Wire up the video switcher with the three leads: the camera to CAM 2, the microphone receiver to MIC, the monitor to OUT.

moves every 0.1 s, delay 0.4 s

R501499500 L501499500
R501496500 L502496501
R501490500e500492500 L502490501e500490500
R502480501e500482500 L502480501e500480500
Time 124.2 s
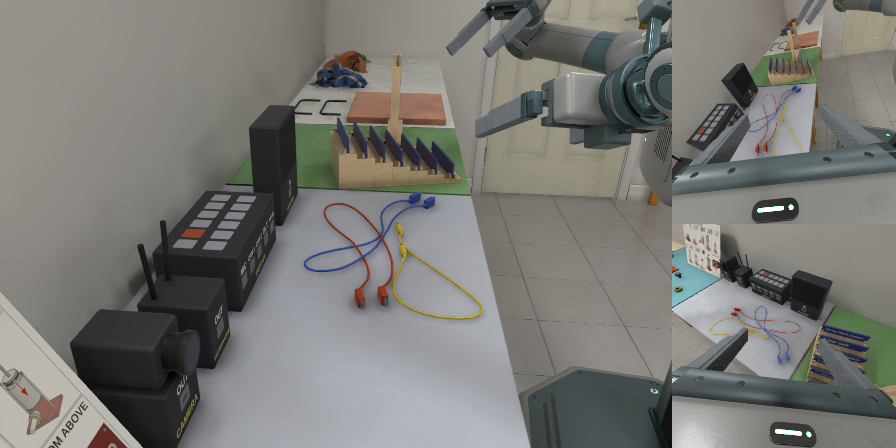C526 R572551561429561464464512592128e635556655 L564556433478546586597513518128e620594347

R502471501e500474500 L501471500e500472500
R502467501e500470500 L502467500e499467499
R501468500e499470500 L501467500e499467499
R501472500e500473500 L501472501e500472500
R501481500e501481501 L501480501e501480501
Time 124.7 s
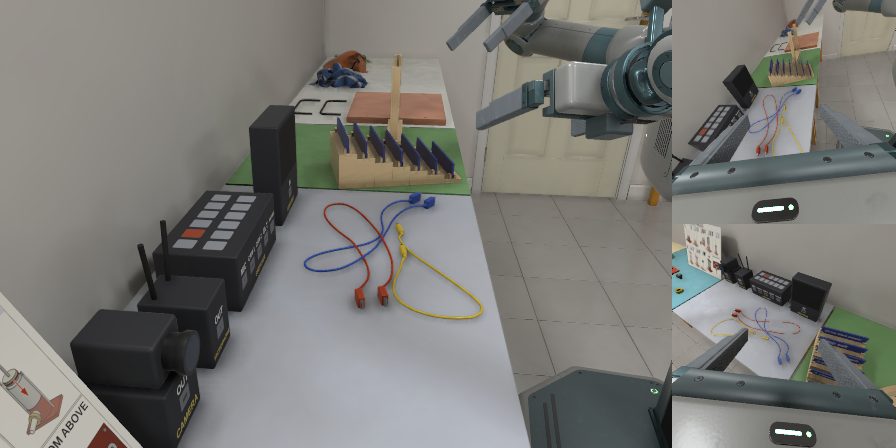C526 R572546561429561464464512592128e634551655 L564551433478546586598512518128e620589347

hold
hold
hold
hold
B500501500
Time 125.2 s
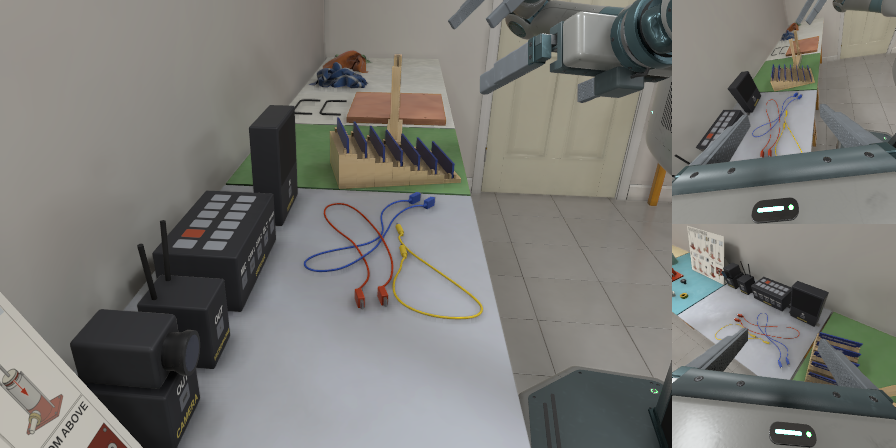C526 R572536561429561464464512592128e634541655 L564542433478546586597512518128e620580347

B499508503
B498521507
R501498497 B498536512
B497548516
B495556520
B495561521
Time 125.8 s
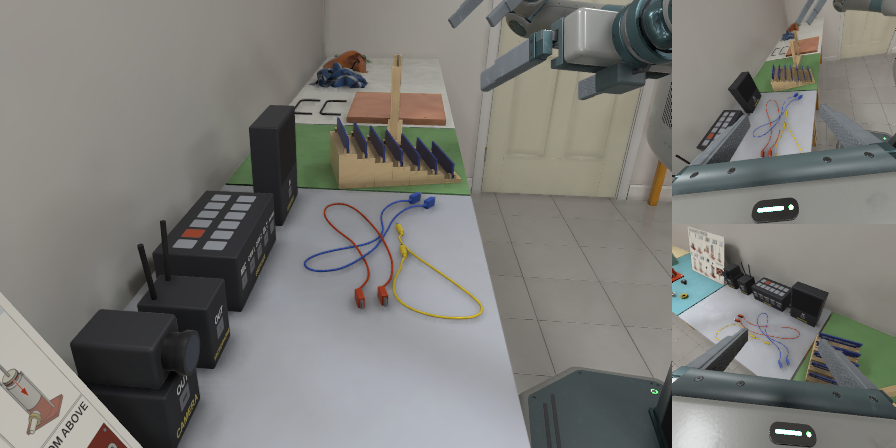C526 R571536559429560463463513592128e632541651 L564541431477546586597513519128e621579343

B495561521
B495558520
L501499502 B495551518
B497541514
B498529510
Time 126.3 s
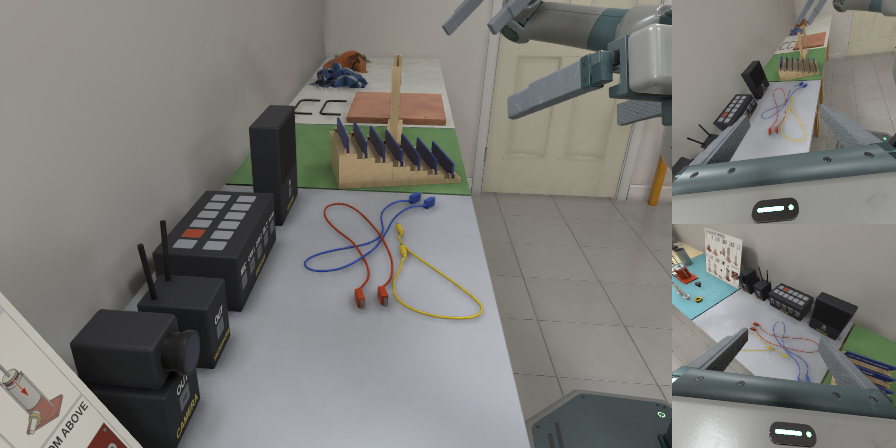C526 R562536522432561459457512589128e617540617 L564541394472546584596512525128e627579309

B499515506
hold
hold
hold
hold
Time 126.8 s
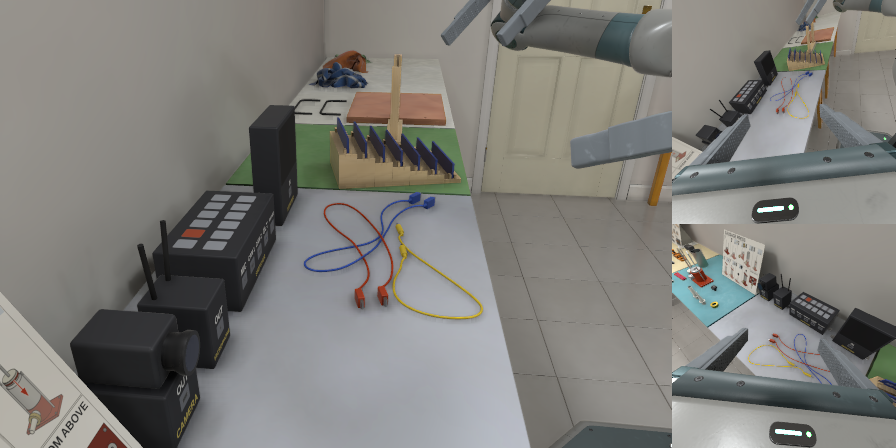C526 R557536493434561456452512587128e608541595 L566542365467545583594512531128e632579287

hold
hold
hold
hold
hold
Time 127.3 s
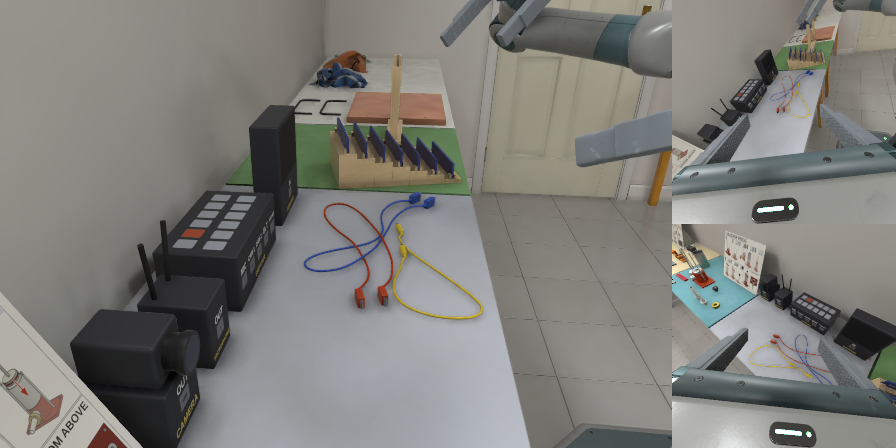C526 R557536494434561455452513587128e608540595 L566541366467546583594512531128e632579288

hold
hold
R499504497501498500460
R497511494503496499460
R492522488507491498460
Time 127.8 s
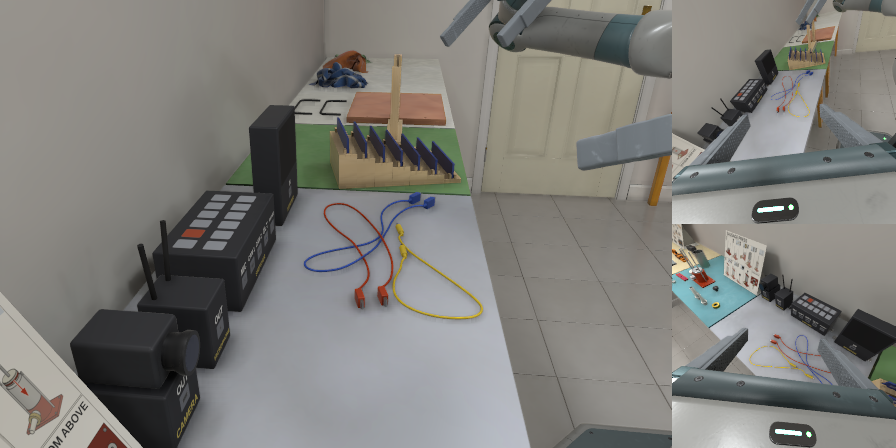C526 R557536493434561455452512587128e608540595 L566541366467546583594512531128e632579288

R488532482510488497460
R485540477512484496460
R484545474514483495468
R483547474514482495500
R483548474515481495500
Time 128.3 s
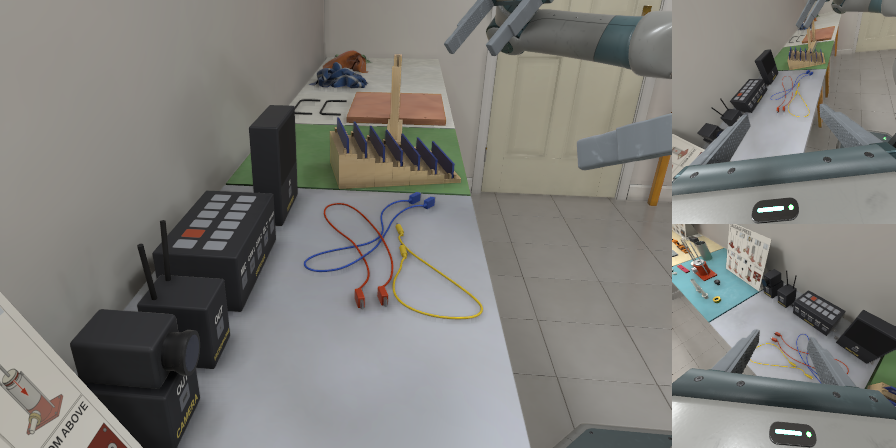C526 R555542490439565454446508584058e604543592 L566541366467546583594513531128e632579288

R482548474515481495500
R482548474515481495500
R482548474515481495500
R483548474515481495500
R482548475515481496500
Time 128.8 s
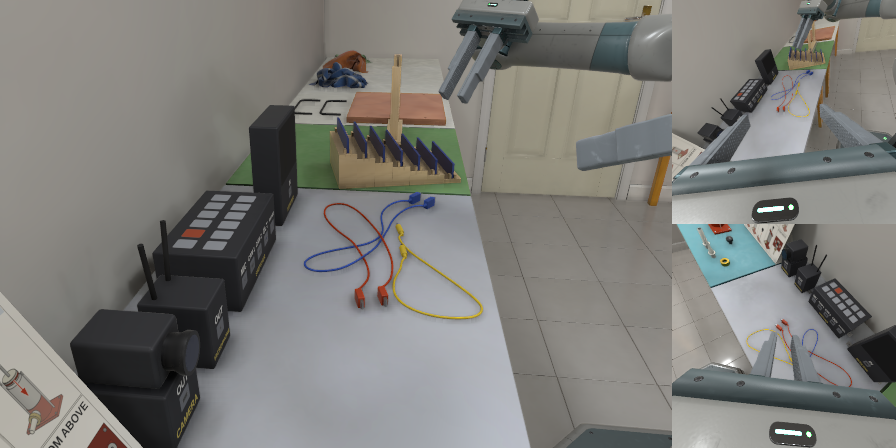C526 R548560480456577455427498568026e592551582 L566541365467546583594512531128e632579288

R482548475514481496500
R482548476514482496500
R482547476514482495500
R482547476515481495500
R482547476515481495500
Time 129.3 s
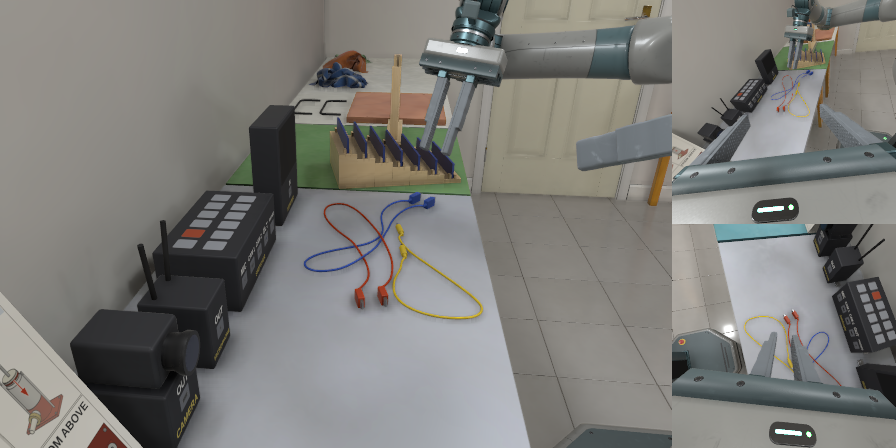C526 R540580469473589463411492545026e581556568 L566541365467546583594512531128e632579288

R481547477515481496500
R481546477515481496500
R481545478515482496500
R482544478514482496500
R482541479513483496500
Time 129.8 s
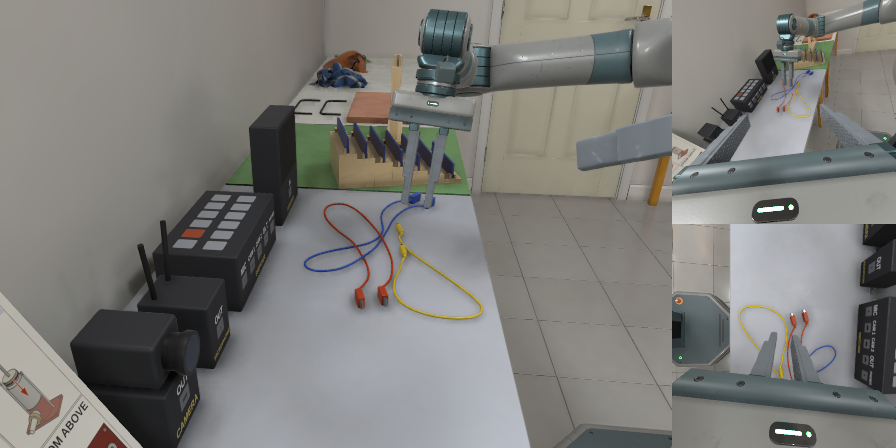C526 R532600459488596476402492518026e571559550 L566541365467546583594512531128e632579288

R484537481512484497500
R487529486510488498500
R491521490507491499500
hold
R498505498
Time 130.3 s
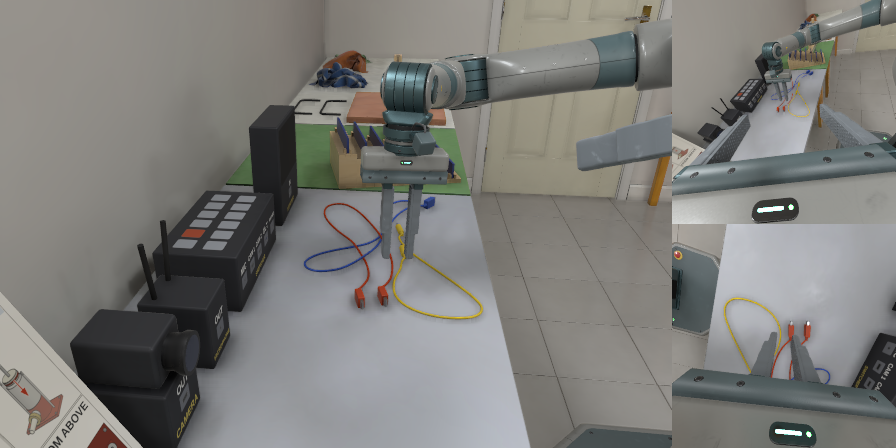C526 R524617450498600494400498492026e564561529 L566541365467546583594512531128e632579288

hold
hold
R501499500500500500500
hold
hold
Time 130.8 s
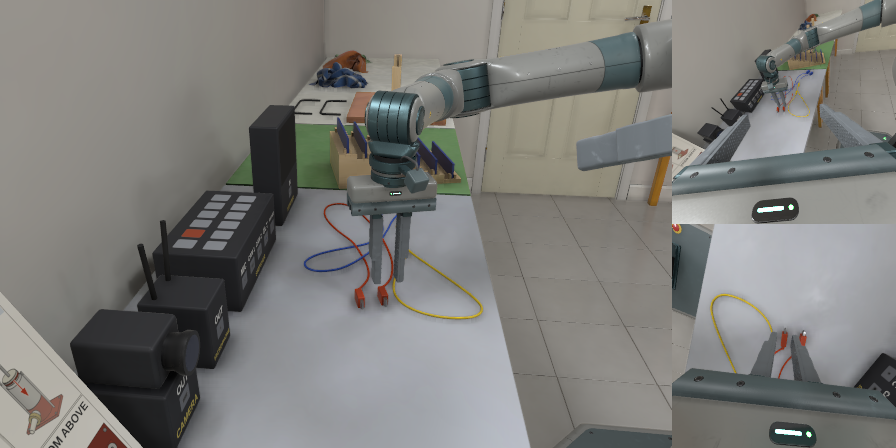C526 R522623447500600500401500484026e563561522 L566541365467546583594512531128e632579288

R501503501
R501508500
R501517500
R500523499
R500524499
R500522499
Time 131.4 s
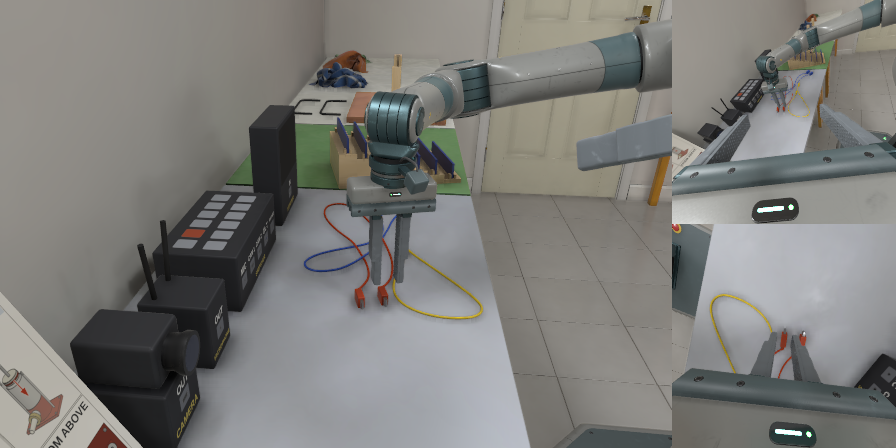C526 R522623447500600500401500484026e563562522 L566541365467546583594512531128e632579288

R501516500
R501511500
hold
hold
R501500501
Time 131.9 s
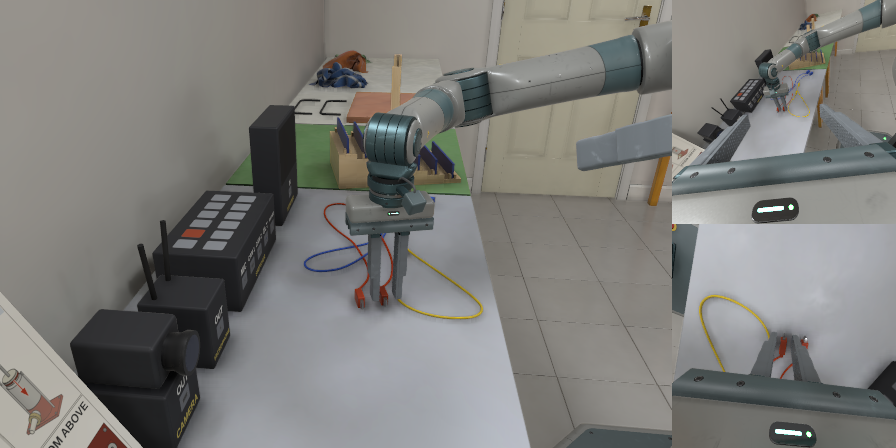C526 R521632446500600500401500484026e564567521 L566541365467546583594512531128e632579288

R501499501500500500474
hold
R501499501
hold
hold
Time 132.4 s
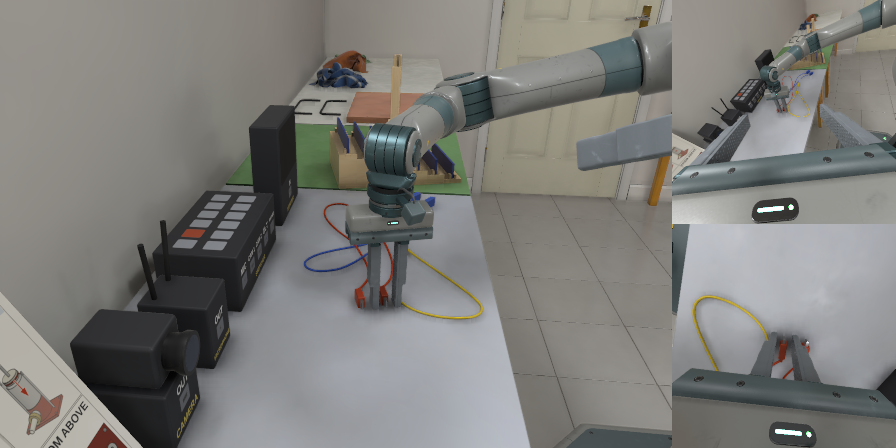C526 R521634446500600500401500484025e564567520 L566541365467546583594512531128e632579288

hold
hold
hold
R502498501
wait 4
R501495501
R501490501
R501480501
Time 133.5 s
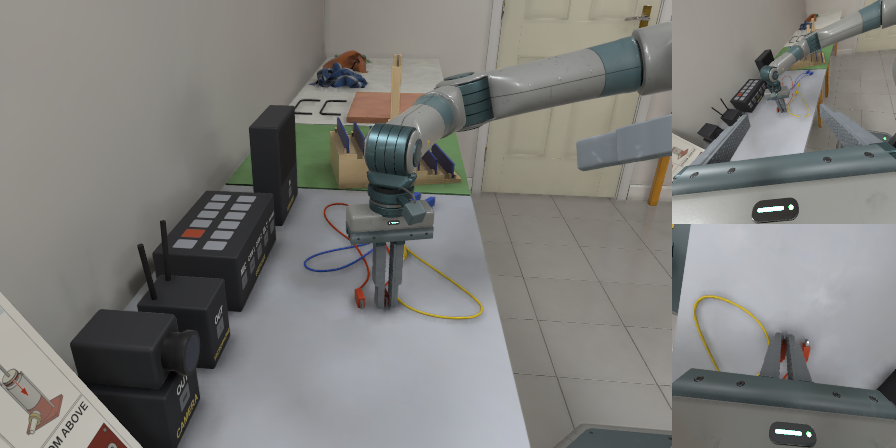C526 R522634446500600500401500484011e564567521 L566541365467546583594512531128e632579288

R501472499500501500500
R499466496499504499500
R497465492497507497500 L501499501500500500460
R494469486495512496500 L498501502501499499460
R491476481493517495500 L495504504503497498460
R489480478492520494500 L487510507506493495460
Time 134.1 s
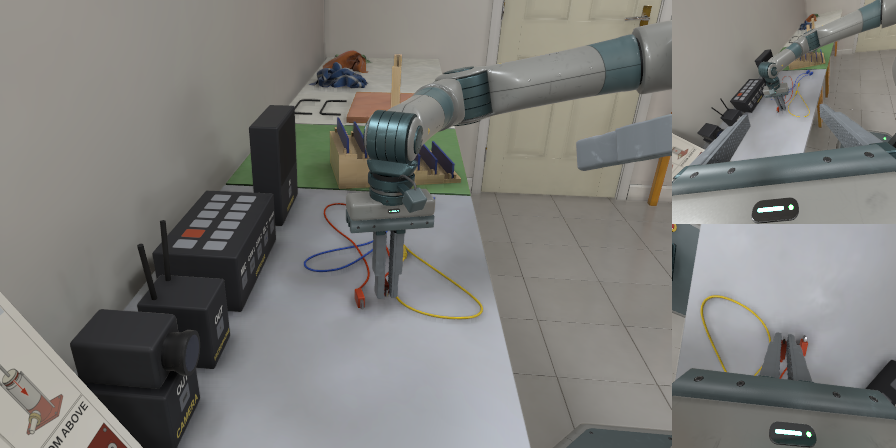C526 R521627446500600500401500486011e563563521 L566541365467546583594512531128e632579288

R488483476491521494500 L481515510508489492460
R488483475491522494500 L474519512510486490480
R488484475491522494500 L470521514512484489500
R487483475491522494500 L468523515513483488500
R486483475490522494500 L468524514513482488500
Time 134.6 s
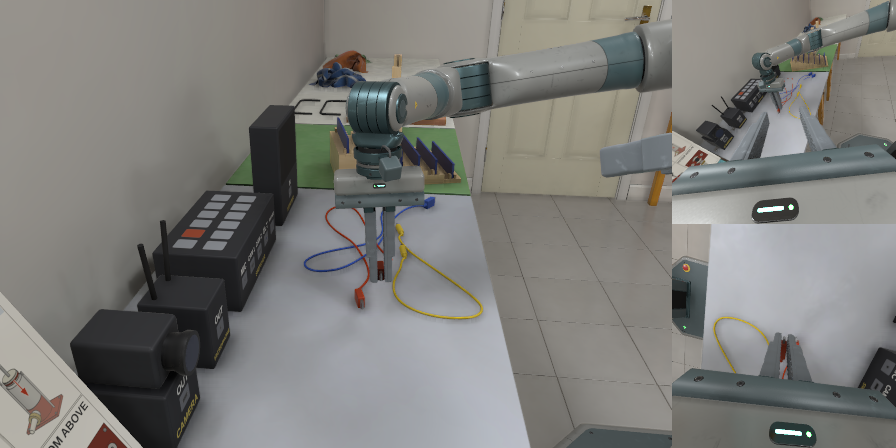C526 R517617438507599490401507507011e561560515 L563544367464543583593506537046e633582289

R486483475490522494500 L468524514513482488500
R486483475491522494500 L468525514514482488500
R487483475491522494500 L467524514514482488500
R486483475491522494500 L467525514514482488500
R486483476491522494500 L467525513513482488500
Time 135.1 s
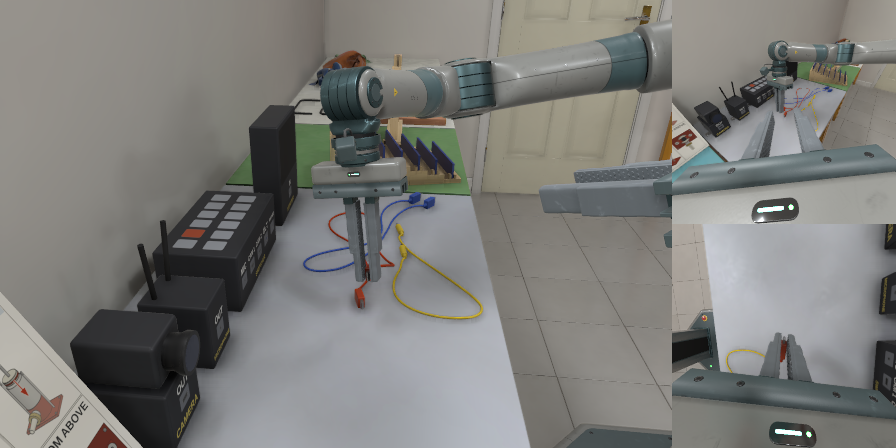C526 R512611428510596475408519535011e561559509 L550554372452536580581484556036e636589291

R486483476491522494500 L468525513513482488500
R486483475491522494500 L468525513513482488500
R485483475491523494500 L468525513514482488500
R485482475490523494500 L467525513514482488500
R485482476490522494500 L467525513514483488500
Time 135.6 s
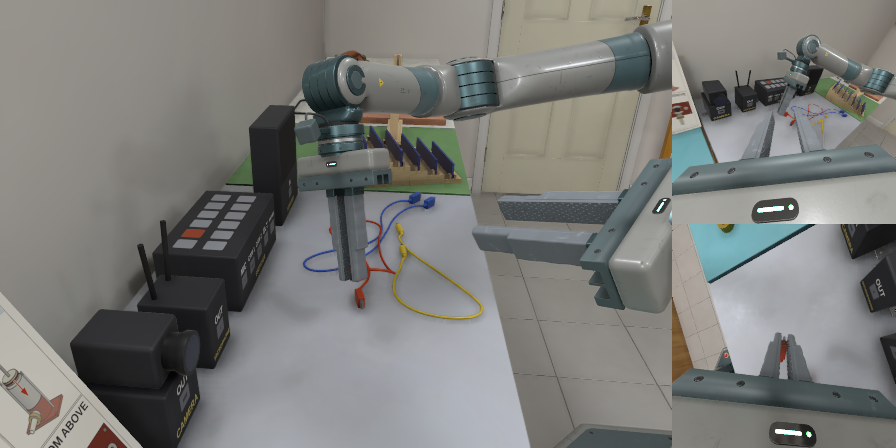C526 R506604418509592461425532558011e560557503 L536564377439531573561459568036e636593293

R485482476490522494500 L468526513513483488500
R484483476491522494500 L468526513513483488500
R484482476491522494500 L468525514512483488500
R485482476491522494500 L467523515511485490500
R485483478491522495500 L468520517508489492500
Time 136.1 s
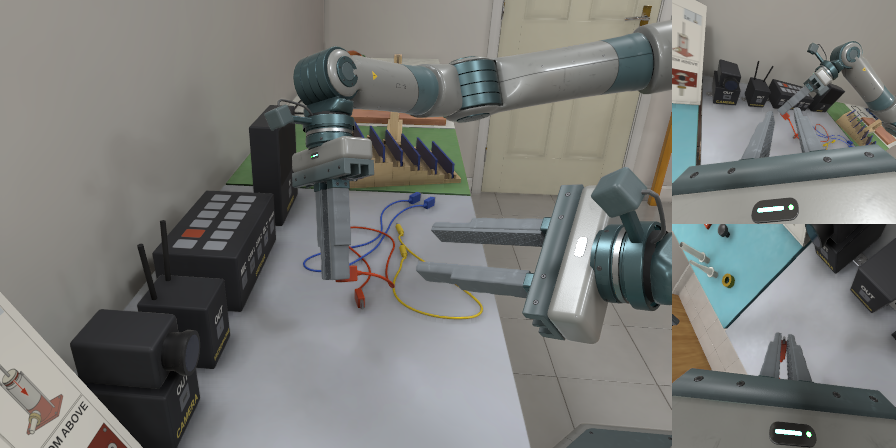C526 R499598408503585448449546573011e560557499 L522575382428530563535437570036e630600300

R486484480492520495500 L469517519505493495500
R489487483493516496500 L475512517
R493490488495512497500 L481508514501498499500e482508517
R497493493 L490504508
hold
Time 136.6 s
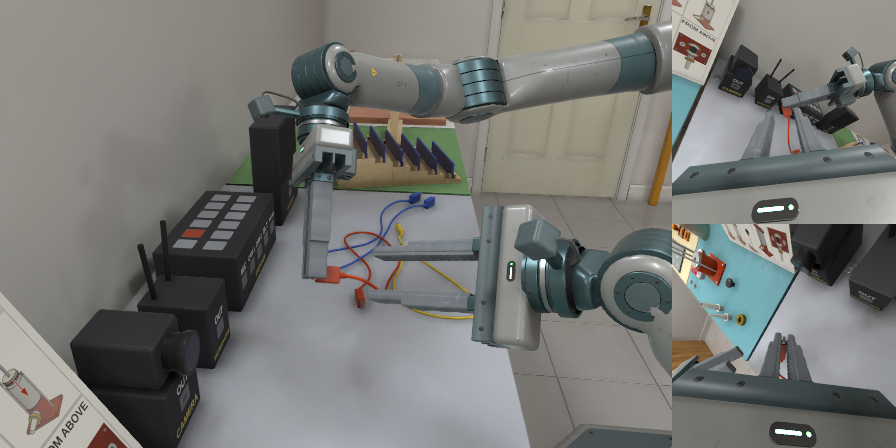C526 R493592398493579439476558578011e561556495 L509585388421532553514425564036e619613314

R500497500499501500500
hold
R501499501
hold
hold
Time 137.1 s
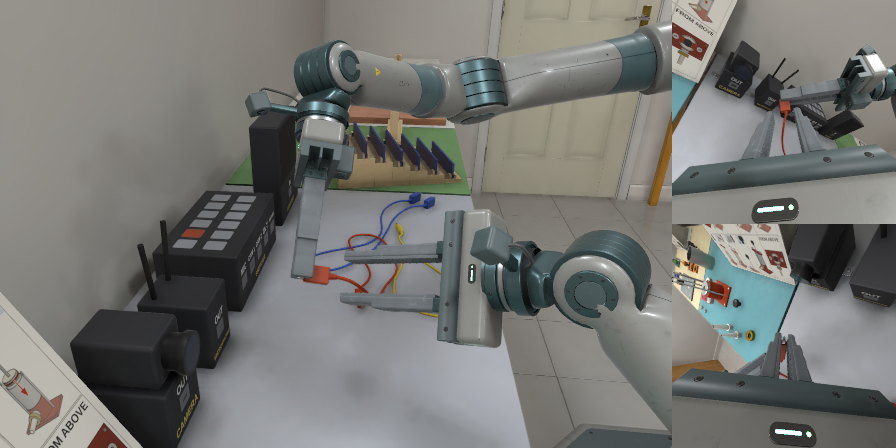C526 R490589395488576436486562577011e561556493 L504587391421532552512424564036e615615318

hold
L502497502
hold
hold
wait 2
L498500503
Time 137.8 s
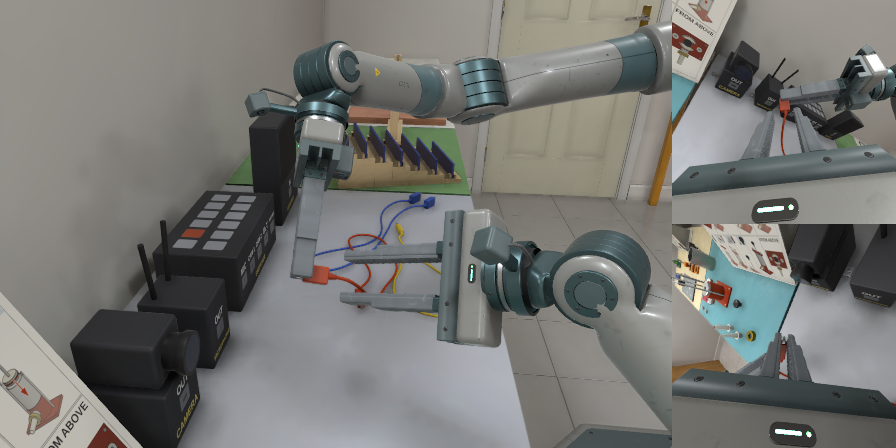C526 R490589395488576436486562577011e561556493 L504587392421532552512424564036e614615318

L495502505
L489504510
L484506513
L482506514500500501500
L483506513
L488504510
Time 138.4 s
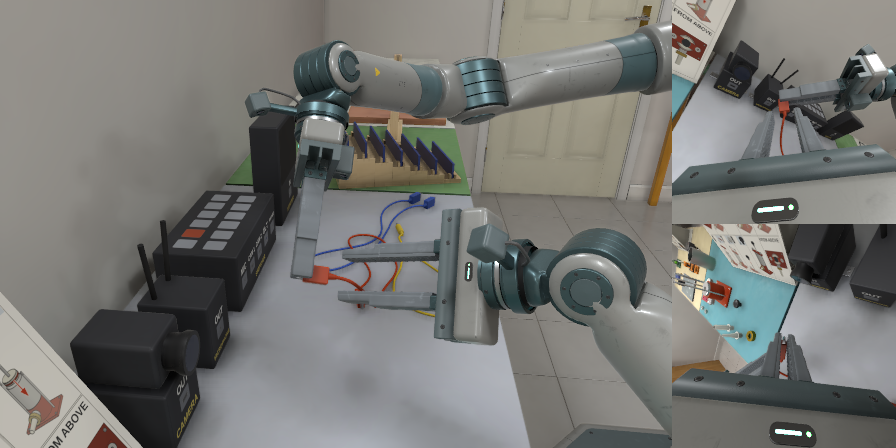C526 R490589395488576436486562577011e561556493 L502588393421532552512424564036e613616320

L492502507
hold
hold
hold
L501499501500500500464
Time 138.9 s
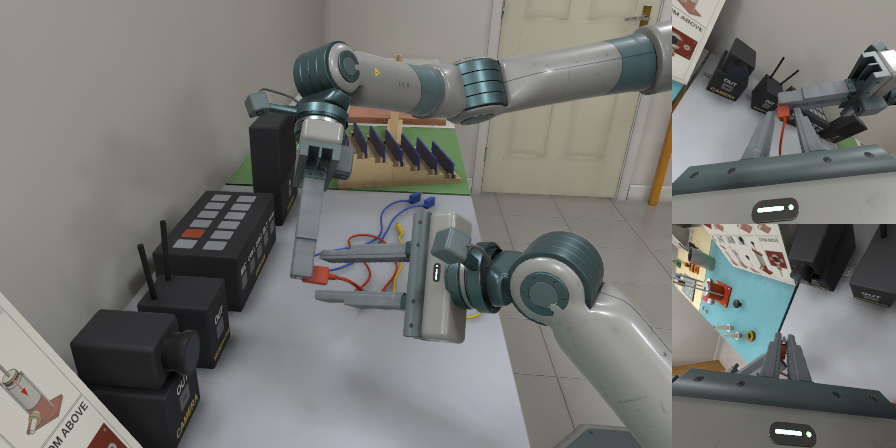C526 R490589395488576436486562577011e561556493 L496590397421531552512424564036e608618325

hold
L501499501
hold
hold
hold
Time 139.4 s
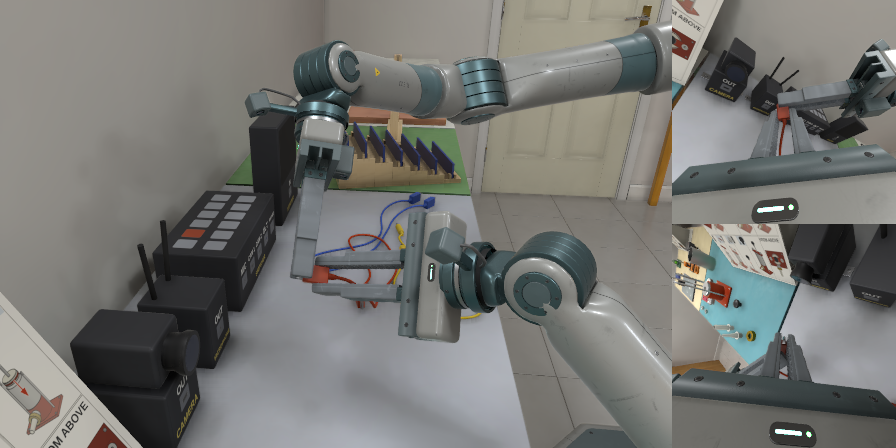C526 R490589395488576436486562577011e561556493 L495590398421531552512424564020e608618326

R502498501500500500513
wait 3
R502497503
R502494506 L502498500
R503487511e500500506 L504498499499500500500
R504480517 L506498497498500500500
R506474522 L505501494495500499500
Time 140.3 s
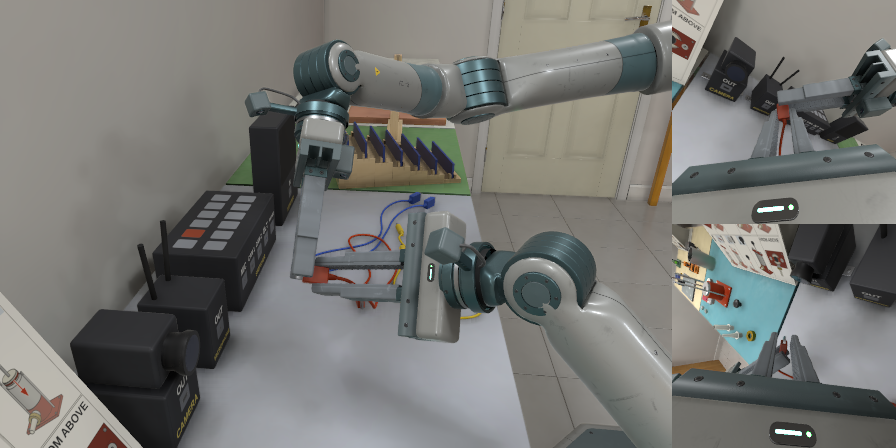C526 R490589395488576436486562577024e561556493 L495590398421531552512424564020e608618326

R506470525 L501506490491501499500
R506472524 L495513488486501498500
R505477519 L489520487481502497500
R504484513 L485524487478502497500
L483526486477502497500
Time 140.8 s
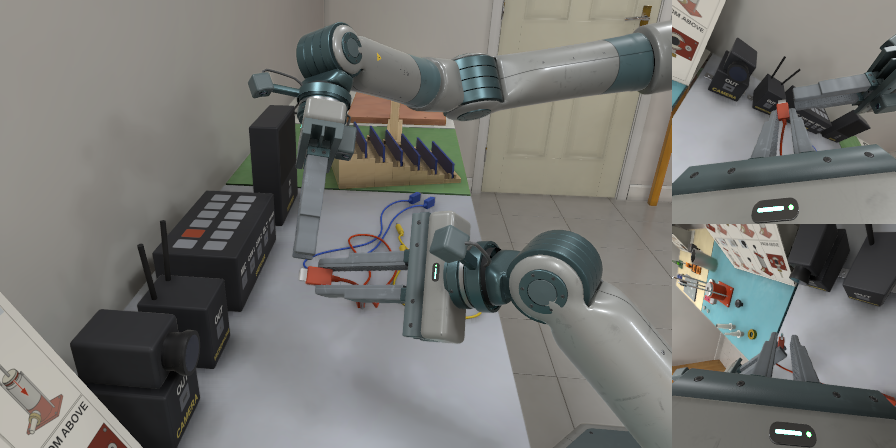C526 R491582401488576436486562577024e560554500 L496591396421534551512427567020e608617324

L482526485476501497500
L482526484476501497500
L482526485476501496500
L482526485476502496500
L481525485476502496500
